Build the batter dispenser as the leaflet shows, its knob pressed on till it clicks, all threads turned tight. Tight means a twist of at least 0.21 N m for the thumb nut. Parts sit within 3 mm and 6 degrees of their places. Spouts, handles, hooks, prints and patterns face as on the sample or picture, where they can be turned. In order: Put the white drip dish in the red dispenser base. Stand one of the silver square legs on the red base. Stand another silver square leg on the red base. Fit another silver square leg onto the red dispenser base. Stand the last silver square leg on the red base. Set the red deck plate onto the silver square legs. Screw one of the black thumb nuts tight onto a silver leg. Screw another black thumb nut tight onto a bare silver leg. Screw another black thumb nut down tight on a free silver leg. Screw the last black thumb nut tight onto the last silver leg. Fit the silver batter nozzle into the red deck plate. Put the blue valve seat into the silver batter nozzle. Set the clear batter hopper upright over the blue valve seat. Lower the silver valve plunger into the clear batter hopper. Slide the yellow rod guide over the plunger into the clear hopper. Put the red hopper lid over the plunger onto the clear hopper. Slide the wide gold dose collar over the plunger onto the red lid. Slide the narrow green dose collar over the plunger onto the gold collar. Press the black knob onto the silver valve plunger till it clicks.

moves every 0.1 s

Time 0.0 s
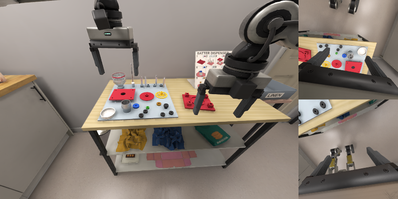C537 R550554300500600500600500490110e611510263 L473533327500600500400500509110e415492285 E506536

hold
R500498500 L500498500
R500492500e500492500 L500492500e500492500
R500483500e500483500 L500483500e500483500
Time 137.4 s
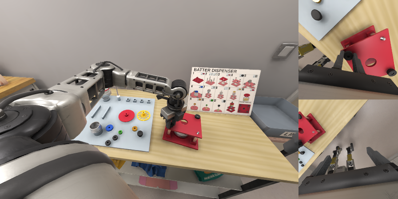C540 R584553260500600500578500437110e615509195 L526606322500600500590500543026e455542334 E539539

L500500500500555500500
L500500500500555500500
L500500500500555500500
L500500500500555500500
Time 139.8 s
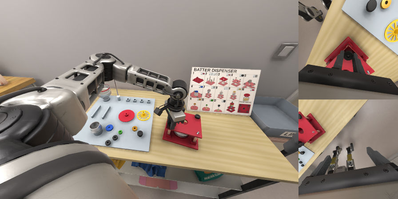C540 R584553260500600500578500437110e615509195 L526606322500600501485499599026e457535334 E539539

L500500500500532500500
hold
hold
L500500500500500500500
hold
L500500500500500500510
L500500500500500500508
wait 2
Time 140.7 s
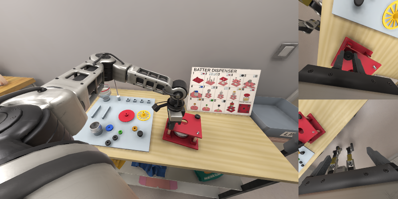C540 R584553260500600500578500437110e615509195 L526606322500600500504500600026e457535334 E539539

hold
hold
L500500500500496500500
L500500500500478500500
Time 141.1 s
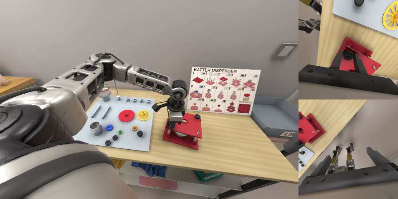C540 R584553260500600500578500437110e615509195 L526606322500600500501500600034e457535334 E539539

L500500500500458500500
L499500500500449500500e500500500
L500500500500447500500
L500500500500447500500
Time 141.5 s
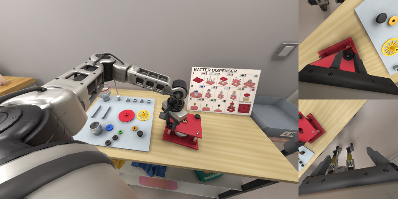C540 R584553260500600500578500437110e615509195 L526606322500600500436499577034e457535334 E539539

L500500500500447500500
L500500500500447499500
L500500500500447499500e498500500
L500500500500447500500
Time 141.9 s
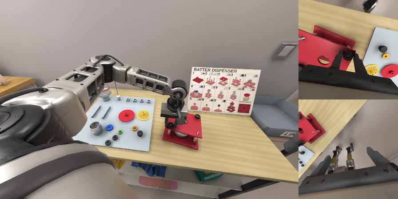C540 R584553260500600500578500437110e615509195 L526606322500600500400500506034e456536334 E539539

L500500500500447500500
L500500500500447500500
L500500500500447500500
L500500500500447500500e500500500
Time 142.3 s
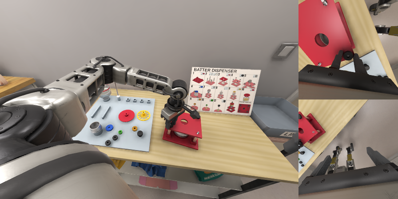C540 R584553260500600500578500437110e615509195 L526606322500600500427500432034e456538334 E539539

L500500500500447500500
L501500500500447500500
L500500500500447500500
L500500500500447499500
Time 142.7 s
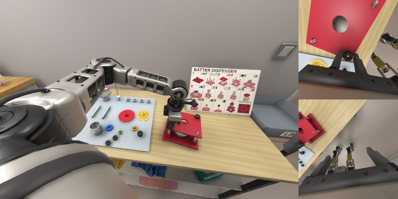C540 R584553260500600500578500437110e615509195 L526606322500600500498500400034e456539334 E539539

L500500500500447500500e500500500
L500500500500447500500
L500500500500447500500
L500500500500447500500
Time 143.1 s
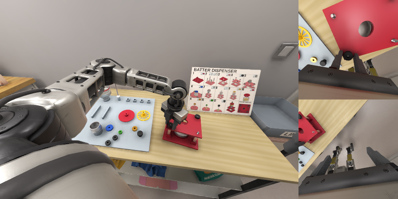C540 R584553260500600500578500437110e615509195 L526606322500600500571500430034e456540334 E539539

L500500500500447500500
L500500500500447500500
L500500500500451500500e500500500
L500500500500470500500
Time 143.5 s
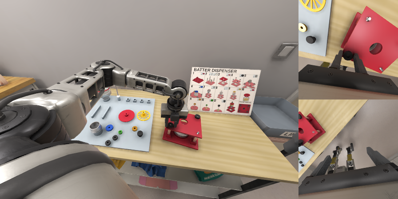C540 R584553260500600500578500437110e615509195 L526606322500600500600500501034e455541334 E539539

L500500500500489500500
hold
L500500500500500500482
hold
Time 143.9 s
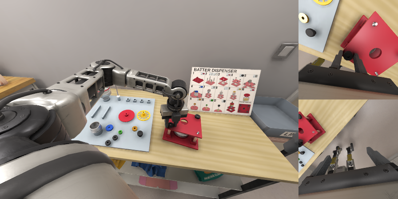C540 R584553260500600500578500437110e615509195 L526606322500600500599500511034e455541334 E539539

hold
hold
L500500500500504500500
L500500500500523500500
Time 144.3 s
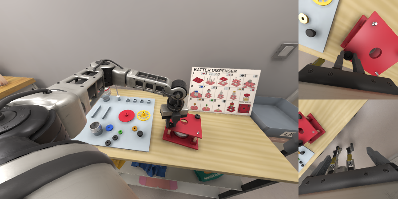C540 R584553260500600500578500437110e615509195 L526606322500600500600500508025e455541334 E539539

L500500500500544500500
L500500500500553500500
L500500500500554500500
L500500500500554500500
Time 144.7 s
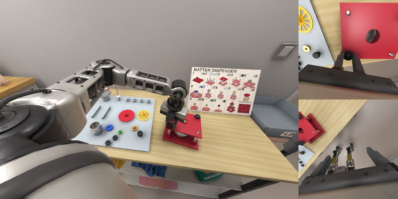C540 R584553260500600500578500437110e615509195 L526606322500600500580500439025e456540334 E539539

L500500500500555500500e501493501
L500500500500555500500
L500500500500554500500
L500500500500554500500
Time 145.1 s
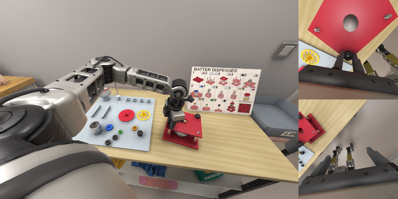C540 R584552260500600500578500437110e614509195 L526605322500600500509500400025e456538334 E539539

L500500500500555500500
L500500500500555500500
L500500500500554500500e501496500
L500500500500554500500
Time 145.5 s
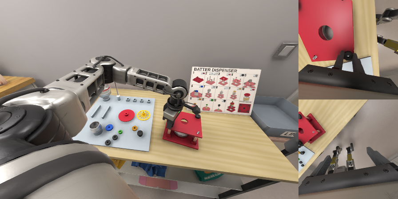C540 R584553260500600500578500437110e614509195 L526606322500600500433500426025e456537334 E539539

L500500500500554500500
L500500500500555500500
L500500500500555500500
L500500500500554500500e502496500
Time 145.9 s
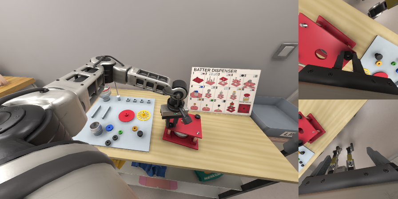C540 R584553260500600500578500437110e615509195 L526606322500600500400500500025e457537334 E539539

L500500500500554500500
L500500500500555500500
L500500500500555500500
L500500500500554500500
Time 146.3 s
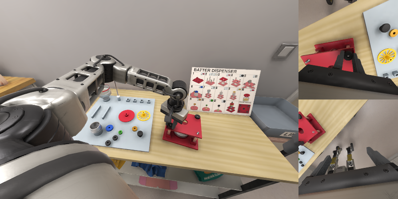C540 R584553260500600500578500437110e615509195 L526607322500600500433500574025e457536334 E539539

L500500500500550500500
L500500500500532500500e502497500
hold
L500500500500503500500
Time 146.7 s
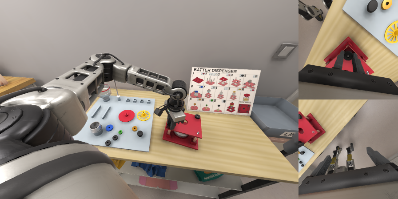C540 R584553260500600500578500437110e615509195 L526606322500600500474500596025e457535334 E539539

hold
L500500500500501500513
hold
hold
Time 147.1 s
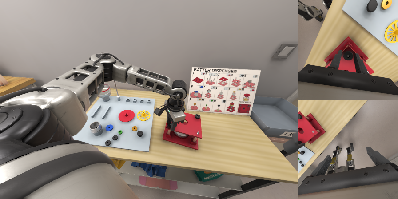C540 R584553260500600500578500437110e615509195 L526606322500600500474500597038e457535334 E539539

hold
L500500500500497500500
L500500500500477500500
L500500500500456500500
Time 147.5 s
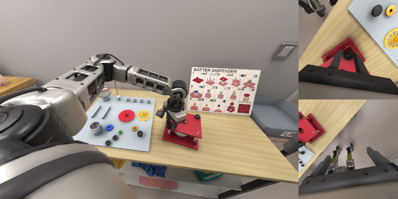C540 R584553260500600500578500437110e615509195 L526606322500600500452500588038e457535334 E539539

L500500500500447500500
L500500500500446500500e501500500
L500500500500445500500
L500500500500445500500
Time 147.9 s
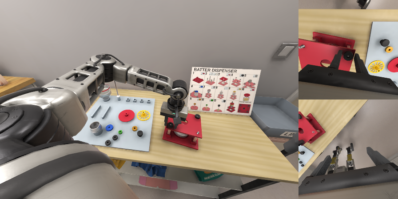C540 R584553260500600500578500437110e615509195 L526606322499600500403499524038e457536334 E539539

L500500500500445499500
L500500500500446499500
L500500500500446500500e500500500
L500500500500445500500
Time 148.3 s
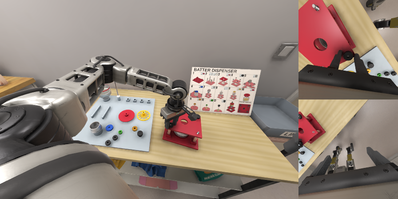C540 R584553260500600500578500437110e615509195 L526606322500600500412500453038e456537334 E539539

L500500500500445500500
L500500500500445500500
L500500500500445500500
L500500499500446500500e500500500
